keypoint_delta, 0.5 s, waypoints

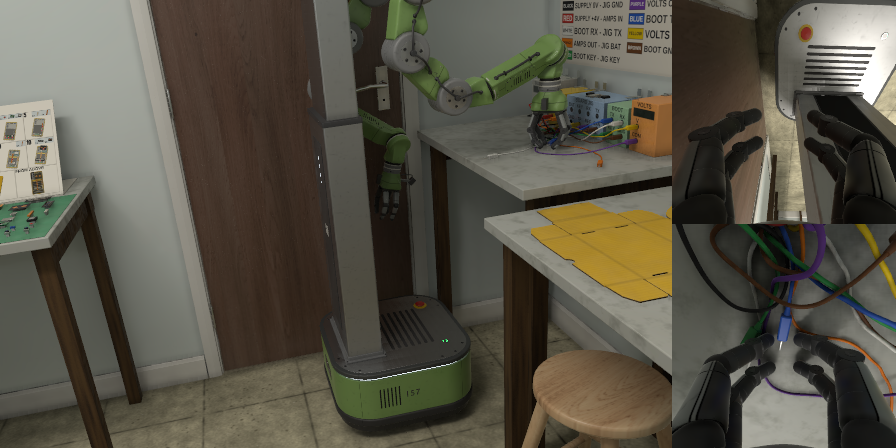R 565 440 1677, 1 100 0, 82 0 -57, 21, tips 18 -18 147, 18 19 146, -18 19 146, -18 -18 146. L 95 705 1959, -24 97 -5, 19 0 -98, 50, tips 18 33 146, 18 -33 146, -18 -33 146, -18 33 146. Base. Camera 1305, -4 35 94, 99 10 0

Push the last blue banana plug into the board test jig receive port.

R504500507497501501504501496t500499500i500501500m500501500r500499500 L500500500502500496500500505t500500500i500500501m500500501r500500501 B500500500
